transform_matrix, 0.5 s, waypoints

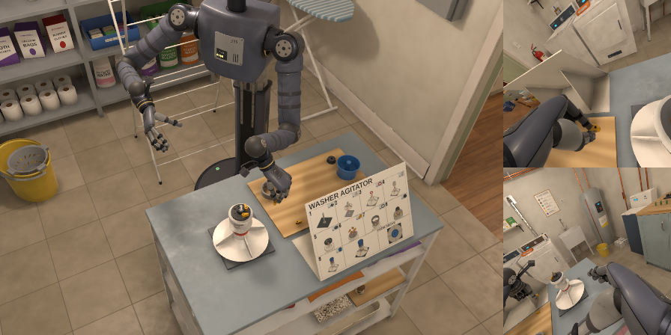R 503 -34 290, -11 88 -47, 99 13 0, 96, tips 15 -12 123, 21 106 124, 4 106 125, -13 107 122, -28 104 102. L 509 387 155, 1 1 -100, -12 -99 -1, 0, tips 15 -39 125, 16 -55 126, 7 -44 66, -10 -42 59, -22 -41 53. Base. Camera 1506 731 1455, -62 -28 -73, -43 90 2
right matrix: -0.062 0.991 -0.115 0.503 0.466 0.130 0.875 -0.034 0.883 0.001 -0.470 0.290; gripper: 0.096; thumb: 0.015 -0.012 0.123; index: 0.021 0.106 0.124; middle: 0.004 0.106 0.125; ring: -0.013 0.107 0.122; little: -0.028 0.104 0.102
left matrix: 0.993 -0.117 0.011 0.509 -0.117 -0.993 0.005 0.387 0.010 -0.006 -1.000 0.155; gripper: 0.000; thumb: 0.015 -0.039 0.125; index: 0.016 -0.055 0.126; middle: 0.007 -0.044 0.066; ring: -0.010 -0.042 0.059; little: -0.022 -0.041 0.053
base: 0.000 0.000 0.000

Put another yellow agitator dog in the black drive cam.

right matrix: -0.061 0.991 -0.115 0.503 0.465 0.131 0.876 -0.034 0.883 0.000 -0.469 0.290
left matrix: 0.978 0.208 0.011 0.570 0.207 -0.978 0.022 0.323 0.016 -0.019 -1.000 0.212; thumb: 0.016 -0.048 0.123; index: 0.017 -0.046 0.124; ring: -0.010 -0.041 0.059; little: -0.021 -0.041 0.053
